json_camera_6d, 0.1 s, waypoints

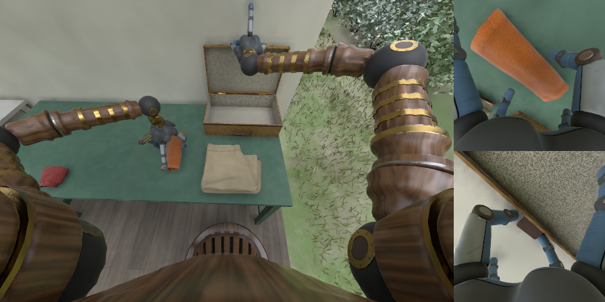R 107 -564 786, 4 -77 64, -100 -4 2, 67, tips 0 -44 178, 141 0 160, 1 43 178, -139 0 161. L -314 -26 851, 0 55 83, -100 4 -2, 115, tips 0 68 179, 146 0 157, 0 -67 179, -146 0 157. Base. Head 0 56. Camera 1551, 0 -55 -83
{"right": {"position": [0.107, -0.564, 0.786], "rotation": [-0.005, 0.637, 0.771, -0.999, -0.038, 0.024], "gripper": 0.067, "thumb": [0.000, -0.044, 0.178], "index": [0.141, 0.000, 0.160], "middle": [0.001, 0.043, 0.178], "ring": [-0.139, 0.000, 0.161]}, "left": {"position": [-0.314, -0.026, 0.851], "rotation": [0.044, 0.833, -0.551, -0.999, 0.037, -0.023], "gripper": 0.115, "thumb": [0.000, 0.068, 0.179], "index": [0.146, 0.000, 0.157], "middle": [0.000, -0.067, 0.179], "ring": [-0.146, 0.000, 0.157]}, "base": [0.000, 0.000, 0.000], "head": [0.005, 0.979]}

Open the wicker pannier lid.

{"right": {"position": [0.106, -0.563, 0.787], "rotation": [-0.007, 0.638, 0.770, -0.999, -0.043, 0.026], "gripper": 0.079, "thumb": [0.000, -0.048, 0.179], "index": [0.143, 0.000, 0.159], "middle": [0.000, 0.052, 0.179], "ring": [-0.145, 0.000, 0.159]}, "left": {"position": [-0.314, -0.021, 0.859], "rotation": [0.052, 0.830, -0.556, -0.999, 0.043, -0.030], "gripper": 0.116, "thumb": [0.000, 0.067, 0.179], "index": [0.146, 0.000, 0.157], "middle": [0.000, -0.068, 0.179], "ring": [-0.145, 0.000, 0.158]}, "base": [0.000, 0.000, 0.000], "head": [0.009, 0.979]}
